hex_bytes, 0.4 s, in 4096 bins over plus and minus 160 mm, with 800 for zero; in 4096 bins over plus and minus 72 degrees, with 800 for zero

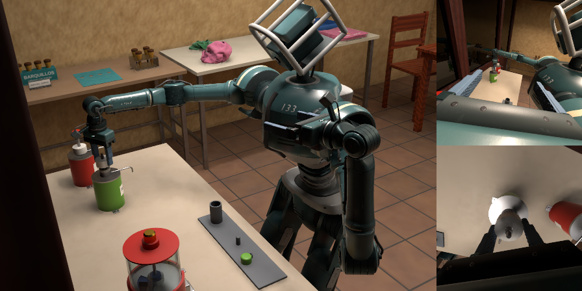R -454 764 1468, 0 100 0, -86 0 51, 52. L 141 451 1027, -66 7 75, 75 8 66, 110. Base. Camera 1751, -2 44 90, 100 5 0

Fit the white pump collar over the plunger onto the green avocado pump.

80B80E84D7FA7FD2EC9CD800800800800800800000800800800
